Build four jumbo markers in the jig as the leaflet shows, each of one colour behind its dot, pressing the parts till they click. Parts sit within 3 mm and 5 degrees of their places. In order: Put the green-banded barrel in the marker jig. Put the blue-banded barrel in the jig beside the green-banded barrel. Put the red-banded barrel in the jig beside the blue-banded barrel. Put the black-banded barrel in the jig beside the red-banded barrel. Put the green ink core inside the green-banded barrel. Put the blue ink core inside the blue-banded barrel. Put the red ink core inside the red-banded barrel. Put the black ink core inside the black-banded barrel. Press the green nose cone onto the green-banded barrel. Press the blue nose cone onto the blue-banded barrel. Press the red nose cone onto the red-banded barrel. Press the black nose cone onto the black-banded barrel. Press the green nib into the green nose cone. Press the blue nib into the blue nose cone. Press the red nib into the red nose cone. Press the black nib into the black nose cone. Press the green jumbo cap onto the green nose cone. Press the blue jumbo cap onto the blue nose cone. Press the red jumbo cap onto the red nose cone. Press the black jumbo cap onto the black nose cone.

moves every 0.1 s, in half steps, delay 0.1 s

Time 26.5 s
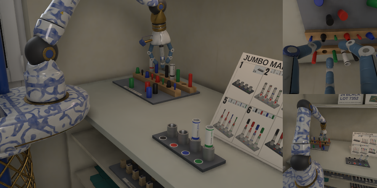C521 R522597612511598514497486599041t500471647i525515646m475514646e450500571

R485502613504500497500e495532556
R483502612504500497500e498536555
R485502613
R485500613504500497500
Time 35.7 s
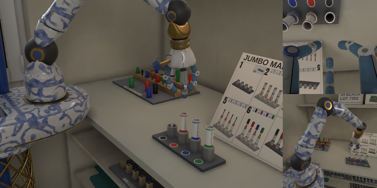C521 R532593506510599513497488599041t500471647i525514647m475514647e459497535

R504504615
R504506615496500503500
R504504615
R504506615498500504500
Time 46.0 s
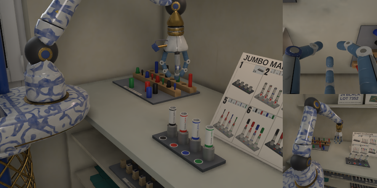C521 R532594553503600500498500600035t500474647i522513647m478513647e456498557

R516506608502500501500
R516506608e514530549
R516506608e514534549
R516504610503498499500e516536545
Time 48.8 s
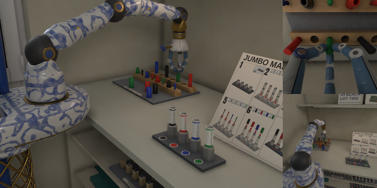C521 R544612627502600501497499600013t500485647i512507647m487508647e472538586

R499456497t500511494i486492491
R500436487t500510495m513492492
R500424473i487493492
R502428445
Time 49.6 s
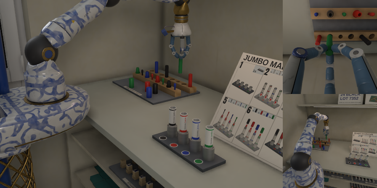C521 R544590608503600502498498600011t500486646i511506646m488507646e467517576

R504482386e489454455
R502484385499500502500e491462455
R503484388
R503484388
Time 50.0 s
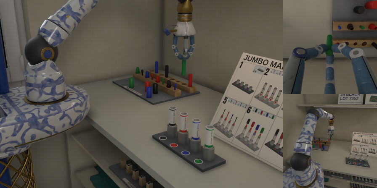C521 R545586583502600502497498600011t500486646i511506646m488507646e464508566

R504482386
R504482386
R503482388
R503484388
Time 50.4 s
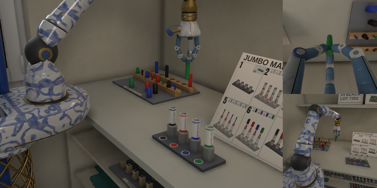C521 R545583559502600502497498600011t500486646i511506646m488507646e464503556

R504484386
R502484385
R503484388
R503484388
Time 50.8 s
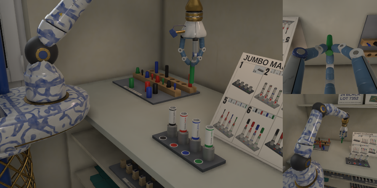C521 R545579534501600502498498600011t500486646i511506646m488507646e465502546

R504484386e517510460
R504484386m512491493e520514459
R503484388500500500500e523516453
R504484386
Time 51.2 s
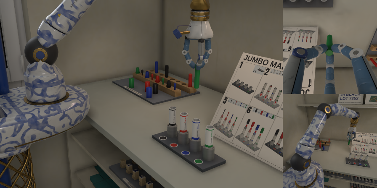C521 R545576510501600502498498600011t500486646i511506646m488507646e469505536

R504484386
R502484385
R501486387
R501494387
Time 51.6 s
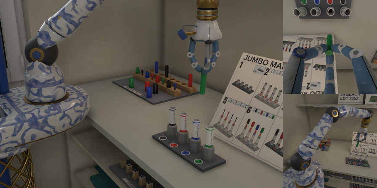C521 R546573489500600502498498600011t500486646i511506646m488507646e473509526

R502506390
R504526404
R504544424
R502548454
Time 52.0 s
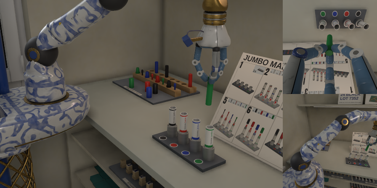C521 R546574466500600502498498600011t500486646i511506646m488507646e478520510

R501542480
R500524496
R500508500
hold
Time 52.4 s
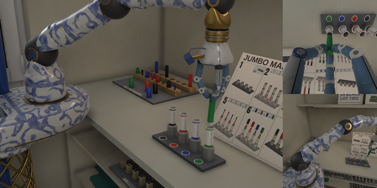C521 R546583460500600502498498600011t500486646i511506646m488507646e479524506

hold
R500506504497500496500
R497514507495500493500
R497516507
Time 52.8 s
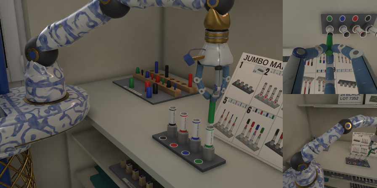C521 R546584460501600501498499600011t500486646i511506646m488507646e479523507

R497516501
R501520498
R500524500
R500534500
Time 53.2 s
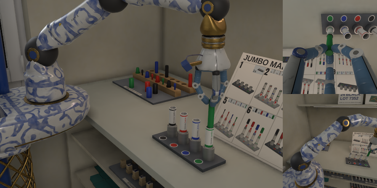C521 R545588461503600499498501600011t500486646i511506646m488507646e478520510

R500544500e509510509
R502550501
R502550501
R501542498
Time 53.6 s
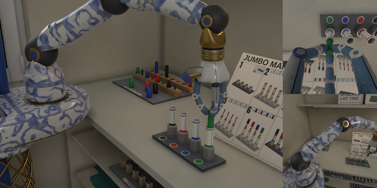C521 R546598461503600499497501600011t500486646i511506646m488507646e480523511

R501534498
R500518500
hold
hold
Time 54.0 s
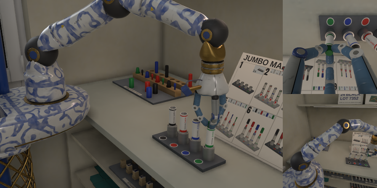C521 R546604460503600499497501600011t500486646i511506646m488507646e481524511

R500500500
hold
hold
hold
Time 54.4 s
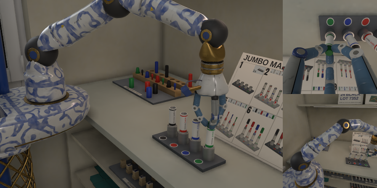C521 R546604460503600499497501600011t500486646i511506646m488507646e481524511

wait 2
R500502500t500505498i493497497m507496497
Rt500501500i499500500m501500500
R500502500t500499500i501500500m499500500
R499498502t500498499i501501499m499500499
R498482504t500498499i502501499m498501499
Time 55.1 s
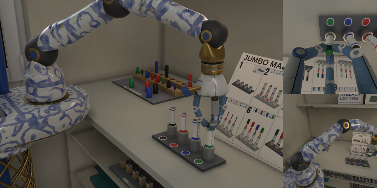C521 R545604460503600499497501600014t500484647i512507647m486508647e481524511

R497460512t500498500i502501500m498501500
R493448537t500492500i509505500m493504500
R491450565i509505500m493504500
R488462590t500494500i507504500m494504500
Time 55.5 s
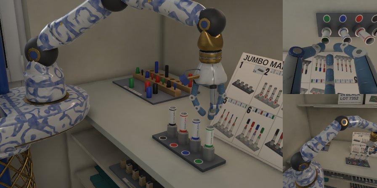C521 R545595468504600499497501600028t500477646i519511646m481511646e478517517

R484478606502500501500
R483494612
R484502615502500501500e471462564
R484504615504500500500e472468562
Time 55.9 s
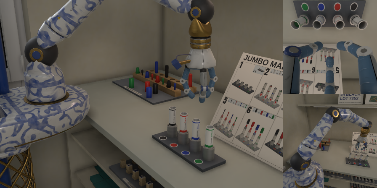C521 R542593491504600500498501600035t500474646i522513646m478513646e471506530

R482504614
R483504612
R485504613502498501500
R485504613504500500500
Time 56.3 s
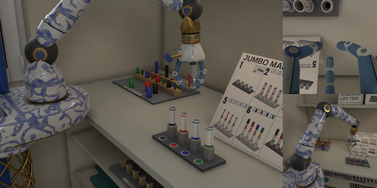C521 R539593513505600501498499600035t500474646i522513646m478513646e466501539

R483504612504500500500
R483504612504500500500
R483504612
R482504614504500500500
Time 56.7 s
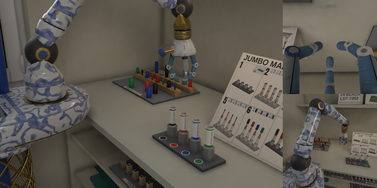C521 R536594537506600504497497600035t500474646i522513646m478513646e460498547

R483504612e480498541
R483506612503500499500e482502542
R484506615504500497500e483502539
R483504612505500498500e487504536
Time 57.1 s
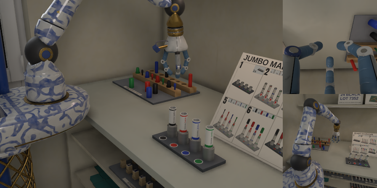C521 R533596561507600505497495600035t500474646i522513646m478513646e455497556

R483504612
R483504612504498500500
R485504613
R483504612503500499500
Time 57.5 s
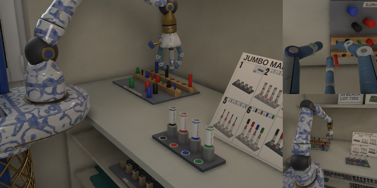C521 R530597589508599508497492600035t500474646i522513646m478513646e453500566

R483506612504500497500
R485504613
R486504611e495528551
R483506612503500499500e495532551
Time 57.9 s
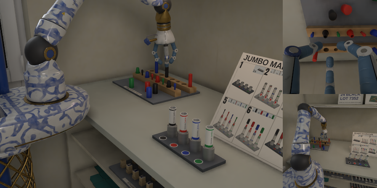C521 R527598610509599509497491600035t500474646i522513646m478513646e452503573

R483506612e498538550
R483504612504500500500e501542549
R485504613
R483504612503500499500
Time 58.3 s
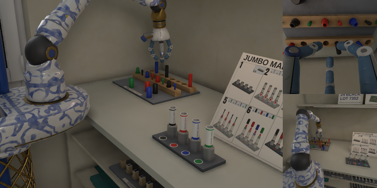C521 R524599638509599511497489599035t500474646i522513646m478513646e452514588

R484508610
R486514607
R489522597
R492528567503500499500
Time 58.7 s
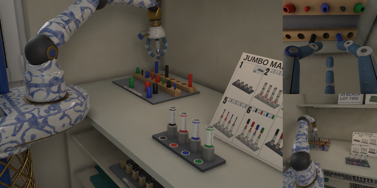C521 R521602660509599511497489599035t500474646i522513646m478513646e456531598

R497532538
R499520515
hold
hold
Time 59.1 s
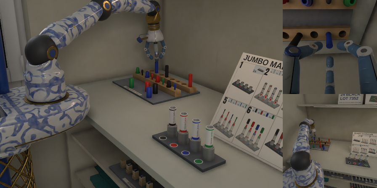C521 R520606666510599512497489599035t500474646i522513646m478513646e457537600

hold
R504514500t500502500i498499500m502499500
R505526503t500504500i496498500m504498500
R505528503
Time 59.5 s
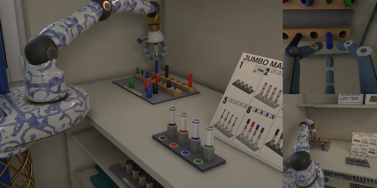C521 R521608665510599512497488599033t500475646i521512646m478513646e457538600

R502522501t500504500i496498500m504498500
Rt500504500i496498500m504498500
R500504500t500504500i496498500m504497500
Rt500504500i496498500m504497500
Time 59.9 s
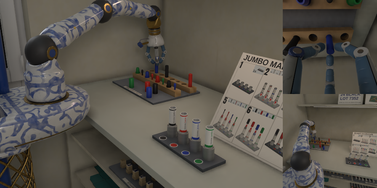C521 R521612666510599512497488599023t500481646i516510646m483510647e458540601

Rt500504500i496498500m504497500
Rt500504500i496498500m504498500
R500496500t500504500i496497500m504498500
R500478500t500500499i499499499m501500499
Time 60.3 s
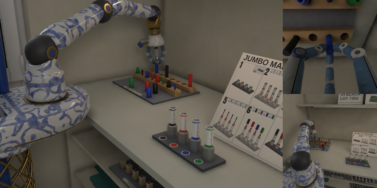C521 R521612666510599512497488599014t500485647i513508647m487507647e458540601

R499456497t500504498i494496496m506496496
R501430489t500508496i489493493m511494493
R501412480t500511495i487492492m513493492
R503414457m512493493
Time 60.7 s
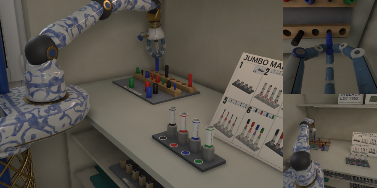C521 R521598664510599512497488599012t500485646i512507646m489506645e458534598

R506428432
R510448411e472412457
R511466396m512494494e472418453
R510480389
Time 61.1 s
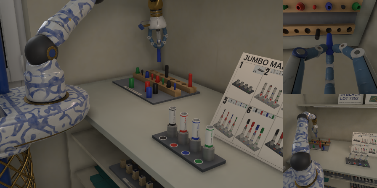C521 R523587649510599513497488599011t500486646i512507646m489506645e454520592

R511488385
R513490386
R513492386
R511492385496500503500
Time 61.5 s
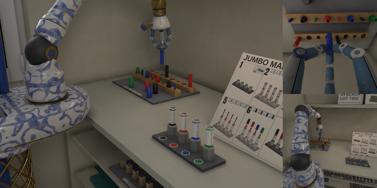C521 R525584622510599513497488599011t500486646i512507646m489506646e449503577

R511492385
R513492386
R513492386
R513492386e497482461
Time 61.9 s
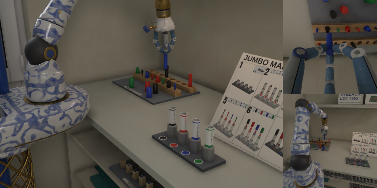C521 R527583597509599512497488599011t500486646i512507646m489506646e448496565

R515492387497500501500
R512490388
R512490388
R512492388499500502500
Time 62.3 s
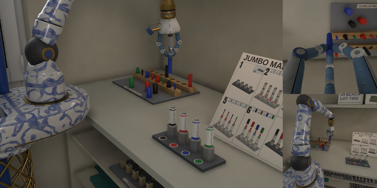C521 R529581576509599511497489599011t500486646i512507646m489506646e447494559

R513492386
R513492386497500501500i488492493m511493494
R513492386497500501500
R513492386
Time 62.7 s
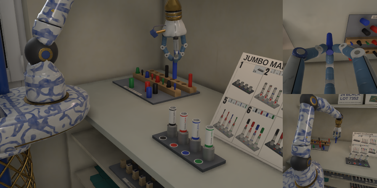C521 R532579548507599510497490599011t500486646i512507646m489506646e449492549

R513492386
R512492388497500501500
R513492386e530512475
R513492386
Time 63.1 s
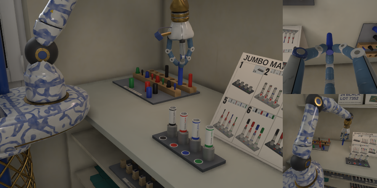C521 R534578527506599510497490599011t500486646i512507646m489506646e453493543

R512492388
R513492386
R513494386
R513496386
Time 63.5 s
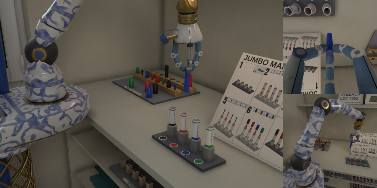C521 R536576499506599509497491600011t500486646i512507646m489506646e462499533

R512500388
R512512393
R511524405
R507534435
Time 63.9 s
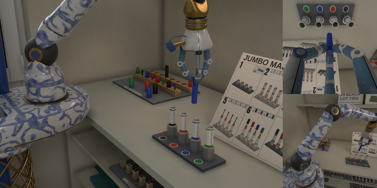C521 R538578479505599509497491600011t500486646i512507646m489506646e468505523

R505536467
R501524489
hold
hold
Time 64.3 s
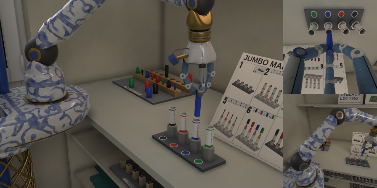C521 R539584472506599509497491600011t500486646i512507646m489506646e472510518

hold
R499504502494500499500t500511494i489491493
R496508505490500497500e496490527
R497510505492500498500m510494495
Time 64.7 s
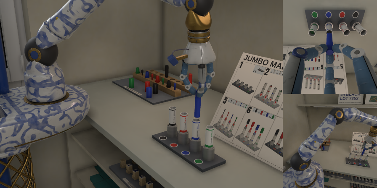C521 R538584472506600506497494600011t500486646i512507646m489506646e472509518

R499512502
R501518498
R500524500
R500536500
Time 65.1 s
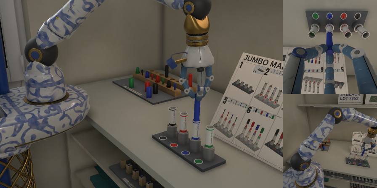C521 R538588473507600504497496600011t500486646i512507646m489506646e472509521

R500546500
R501550498
R500550500
R500542500
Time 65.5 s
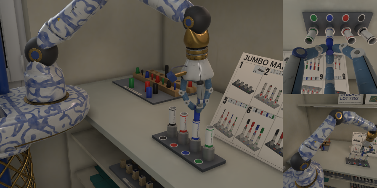C521 R538599473506600504497496600011t500486646i512507646m489506646e475512520

R500532500
R501518498
R500506500
R500500500
